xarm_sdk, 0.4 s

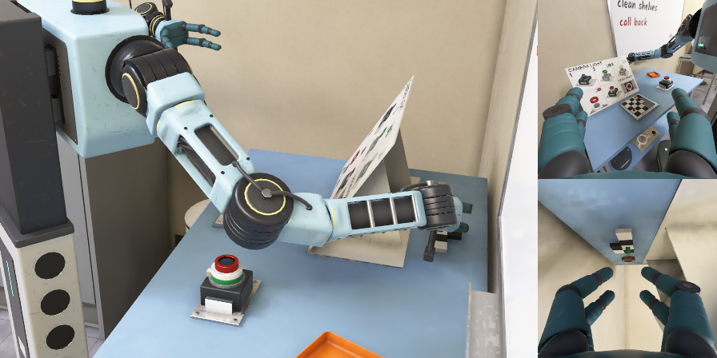R 559 -436 905, 68 52 -51, -60 80 1, 35, tips 18 -26 131, 19 26 131, -19 25 130, -19 -26 131. L 393 260 1094, 8 -99 -11, -99 -6 -11, 112, tips 19 66 131, 19 -66 131, -19 -66 131, -19 66 131. Base. Camera -381 -1243 1568, 50 75 -44, 84 -55 1
right.set_servo_cartesian([559.4, -435.7, 905.4, 179.2, 59.2, -143.6])
right.set_gripper_position(270)
right.move_thumb(18.4, -25.9, 130.5)
right.move_index(18.6, 25.8, 130.8)
right.move_middle(-18.6, 25.4, 130.5)
right.move_ring(-18.6, -26.3, 130.8)
left.set_servo_cartesian([393.5, 260.5, 1094.3, -136.2, -81.2, -129.8])
left.set_gripper_position(850)
left.move_thumb(18.6, 66.1, 131.0)
left.move_index(18.6, -66.2, 131.0)
left.move_middle(-18.6, -66.1, 131.0)
left.move_ring(-18.6, 66.1, 131.0)
base.move(0.0, 0.0, 0.0)

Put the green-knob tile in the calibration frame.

right.set_servo_cartesian([639.1, -373.3, 880.7, 179.9, 50.7, -138.9])
right.set_gripper_position(271)
right.move_thumb(18.4, -26.1, 130.4)
right.move_index(18.6, 25.7, 130.7)
right.move_middle(-18.6, 25.7, 130.3)
left.set_servo_cartesian([393.7, 261.0, 1094.0, -135.5, -81.2, -130.5])
base.move(0.0, -0.1, 0.0)
